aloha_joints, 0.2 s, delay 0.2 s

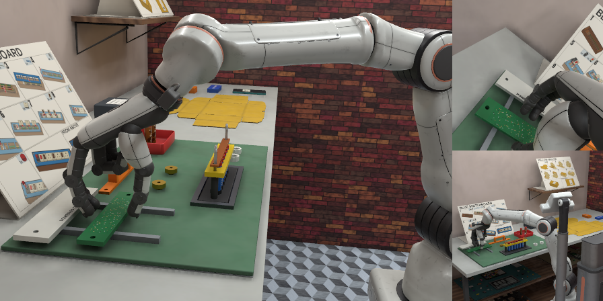R joints -22 15 79 -33 61 12, 696 226 45, 0 0 -100, 100 0 0, 52, tips 21 30 176, 34 103 178, 9 103 177, -14 57 94, -31 55 85. Torso joints 196. Base. Camera 439 895 368, 10 -95 -30, -99 -12 4
[-0.385, 0.264, 1.377, -0.576, 1.070, 0.208, 0.38, 0.021, 0.030, 0.176, 0.034, 0.103, 0.178, 0.009, 0.103, 0.177, -0.014, 0.057, 0.094, -0.031, 0.055, 0.085, 0.196, 0.000, 0.000, 0.000]

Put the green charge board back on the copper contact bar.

[-0.383, 0.258, 1.419, -0.565, 1.017, 0.239, 0.38, 0.021, 0.030, 0.176, 0.034, 0.103, 0.178, 0.009, 0.104, 0.177, -0.014, 0.057, 0.094, -0.030, 0.055, 0.085, 0.196, 0.000, 0.000, 0.000]
